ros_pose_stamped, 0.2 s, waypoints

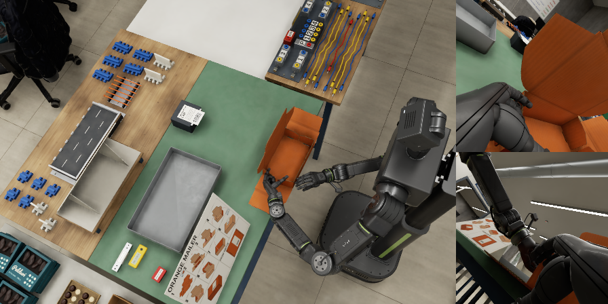R 383 117 9, 64 63 -44, 28 33 90, 70, tips 13 -2 105, 18 80 105, 3 81 105, -10 81 102, -23 80 90. L 507 123 81, -8 -98 -15, -98 5 20, 56, tips 13 11 103, 13 -79 106, 5 -37 63, -8 -34 56, -18 -32 51. Base. Camera 266 788 1853, 25 -34 -91, -90 -44 -8
right_pose: {position: {x: 0.3831, y: 0.1171, z: 0.0093}, orientation: {x: 0.312, y: 0.788, z: 0.485, w: 0.215}}
right_gripper: {position: 0.0702}
right_thumb: {thumb_x: 0.0130, thumb_y: -0.0023, thumb_z: 0.1047}
right_index: {index_x: 0.0176, index_y: 0.0804, index_z: 0.1052}
right_middle: {middle_x: 0.0030, middle_y: 0.0805, middle_z: 0.1050}
right_ring: {ring_x: -0.0105, ring_y: 0.0811, ring_z: 0.1023}
right_little: {little_x: -0.0232, little_y: 0.0802, little_z: 0.0897}
left_pose: {position: {x: 0.5068, y: 0.1231, z: 0.0806}, orientation: {x: 0.569, y: -0.502, z: 0.388, w: 0.523}}
left_gripper: {position: 0.0559}
left_thumb: {thumb_x: 0.0131, thumb_y: 0.0106, thumb_z: 0.1032}
left_index: {index_x: 0.0133, index_y: -0.0790, index_z: 0.1060}
left_middle: {middle_x: 0.0047, middle_y: -0.0369, middle_z: 0.0625}
left_ring: {ring_x: -0.0084, ring_y: -0.0336, ring_z: 0.0559}
left_little: {little_x: -0.0183, little_y: -0.0324, little_z: 0.0508}
base: {forward: 0.0000, left: 0.0000, turn_left: 0.000}

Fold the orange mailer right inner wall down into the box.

right_pose: {position: {x: 0.3849, y: 0.1113, z: 0.0080}, orientation: {x: 0.307, y: 0.791, z: 0.486, w: 0.212}}
right_gripper: {position: 0.0700}
right_thumb: {thumb_x: 0.0130, thumb_y: -0.0022, thumb_z: 0.1047}
right_index: {index_x: 0.0176, index_y: 0.0799, index_z: 0.1054}
right_middle: {middle_x: 0.0030, middle_y: 0.0807, middle_z: 0.1050}
right_ring: {ring_x: -0.0106, ring_y: 0.0811, ring_z: 0.1022}
right_little: {little_x: -0.0251, little_y: 0.0850, little_z: 0.0878}
left_pose: {position: {x: 0.5055, y: 0.1197, z: 0.0727}, orientation: {x: 0.572, y: -0.500, z: 0.386, w: 0.523}}
left_gripper: {position: 0.0584}
left_thumb: {thumb_x: 0.0132, thumb_y: 0.0105, thumb_z: 0.1040}
left_index: {index_x: 0.0046, index_y: -0.0824, index_z: 0.1038}
left_middle: {middle_x: 0.0049, middle_y: -0.0369, middle_z: 0.0634}
left_ring: {ring_x: -0.0085, ring_y: -0.0337, ring_z: 0.0557}
left_little: {little_x: -0.0182, little_y: -0.0327, little_z: 0.0516}
base: {forward: 0.0001, left: -0.0001, turn_left: 0.000}
